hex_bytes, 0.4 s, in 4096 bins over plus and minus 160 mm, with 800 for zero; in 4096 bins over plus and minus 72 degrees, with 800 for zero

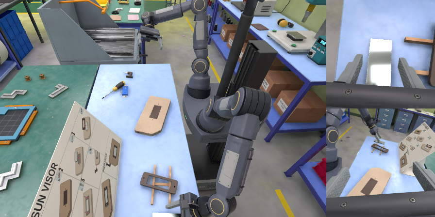R -51 444 955, 13 27 -95, -94 -28 -21, 110. L 51 749 196, -68 74 1, 2 0 100, 62. Camera 787, 3 70 72, 100 -4 0

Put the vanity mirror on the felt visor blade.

80080080080080080000079D7FC8AB8008008006FE
